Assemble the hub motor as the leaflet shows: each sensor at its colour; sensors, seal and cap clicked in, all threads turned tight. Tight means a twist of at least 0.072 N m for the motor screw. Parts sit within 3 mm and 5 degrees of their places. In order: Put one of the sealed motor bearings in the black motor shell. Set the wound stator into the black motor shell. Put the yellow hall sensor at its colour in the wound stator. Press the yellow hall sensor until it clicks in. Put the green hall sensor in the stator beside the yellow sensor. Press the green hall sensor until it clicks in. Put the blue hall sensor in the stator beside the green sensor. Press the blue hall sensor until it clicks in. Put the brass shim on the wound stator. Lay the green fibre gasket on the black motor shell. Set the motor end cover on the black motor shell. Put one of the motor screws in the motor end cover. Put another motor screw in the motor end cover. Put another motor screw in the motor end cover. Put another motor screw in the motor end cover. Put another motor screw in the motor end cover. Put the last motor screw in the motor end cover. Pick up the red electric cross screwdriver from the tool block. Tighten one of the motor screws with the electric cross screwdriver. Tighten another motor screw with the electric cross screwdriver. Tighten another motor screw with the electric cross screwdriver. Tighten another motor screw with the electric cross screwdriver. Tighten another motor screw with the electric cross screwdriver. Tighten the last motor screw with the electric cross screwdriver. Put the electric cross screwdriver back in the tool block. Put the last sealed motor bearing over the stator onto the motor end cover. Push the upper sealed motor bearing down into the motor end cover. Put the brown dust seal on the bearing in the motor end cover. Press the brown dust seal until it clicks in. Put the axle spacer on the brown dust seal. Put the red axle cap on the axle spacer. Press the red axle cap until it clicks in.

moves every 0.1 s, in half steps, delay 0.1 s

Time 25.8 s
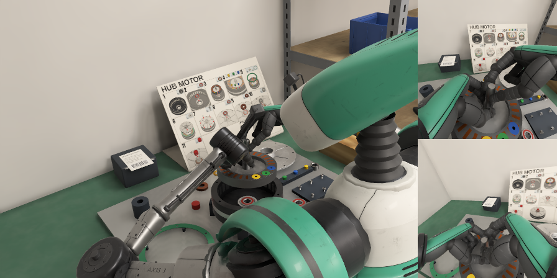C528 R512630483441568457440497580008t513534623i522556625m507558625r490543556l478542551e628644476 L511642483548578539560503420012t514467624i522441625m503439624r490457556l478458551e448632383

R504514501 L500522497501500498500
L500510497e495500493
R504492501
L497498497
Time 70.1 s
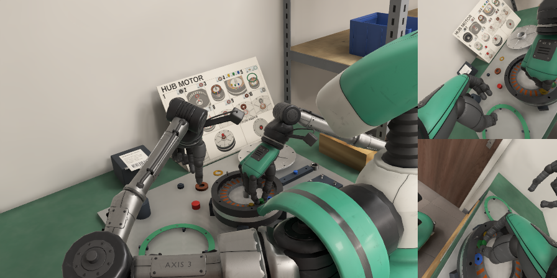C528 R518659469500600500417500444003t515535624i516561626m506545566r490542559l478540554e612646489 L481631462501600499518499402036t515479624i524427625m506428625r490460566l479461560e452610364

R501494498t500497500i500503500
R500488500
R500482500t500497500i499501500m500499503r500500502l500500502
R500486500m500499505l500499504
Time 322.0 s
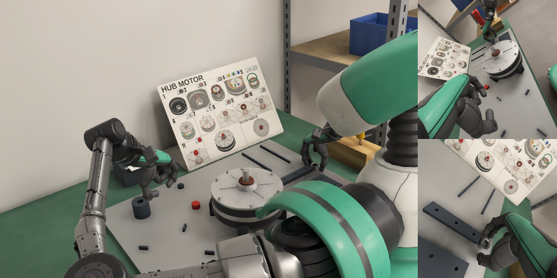C528 R566679535501600500444501583039t515520624i524574626m506574625r490540566l478539559e660617485 L460638452501600500440500420016t517475606i517431608m506456574r490460566l479461560e453614356

hold
hold
Rt500503500i500496499m500498500
Rt500505500i500494499m500496500
Ri500495500m500496500
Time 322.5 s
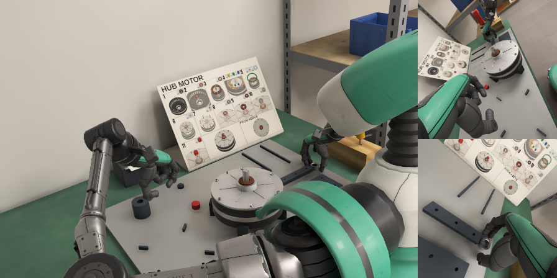C528 R566679535500600500444500583036t515521624i524572625m506573625r490540566l478539559e660617485 L460638452501600500440500420016t517475606i517431608m506456574r490460566l479461560e453614356

Rt500504500i500496500m500496500
Rt500504500i500496500m500496500
Rt500504500i500495500m500496500
Rt500505500i500496500m500496500
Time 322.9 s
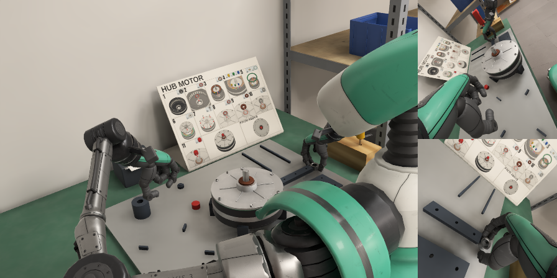C528 R566679535500600500444500583026t515525624i524565625m506567625r490540566l478539559e660617485 L460638452501600500440500420016t517475606i517431608m506456574r490460566l479461560e453614356

Rt500505500i500496500m500496500
Rt500505500i500495500m500496500
Rt500501500i500500501m500496500
Ri500501500m500495500
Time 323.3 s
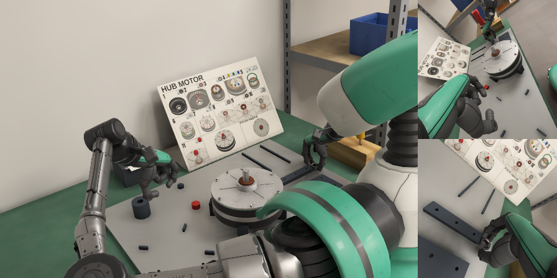C528 R566679535500600500444500583021t515527625i524562626m506563625r490540566l478539559e660617485 L460638452501600500440500420016t517475606i517431608m506456574r490460566l479461560e453614356

Rt500506499i500498499m500499500
Rt501511498i499495499m500498499r500500498l501500498
Rt501515496i499493498m500497497r500500497
Ri499494498m500495497l501500497
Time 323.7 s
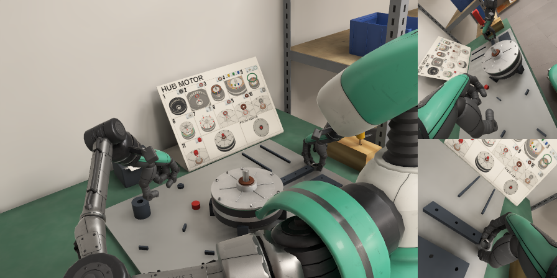C528 R566679535500600500444500583019t515528625i524562626m506562625r491540564l479539558e660617485 L460638452501600500440500420016t517475606i517431608m506456574r490460566l479461560e453614356

Ri499493498m499494498r500500497
Rt501513497r500500497l500500498
Rl500500498
Rm500494498r499500497l500501498
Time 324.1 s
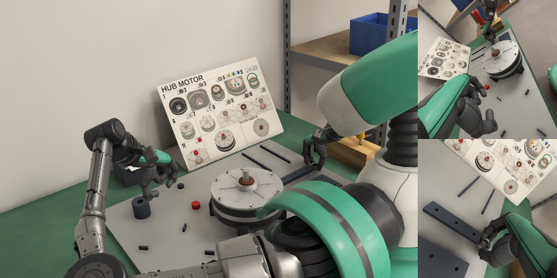C528 R566679535500600500444500583018t515529625i524562626m506562625r491540561l479539556e660617485 L460638452501600500440500420016t517475606i517431608m506456574r490460566l479461560e453614356

R500498500
R498480499i499493498r500501497l500501498
R492460494
R472440474
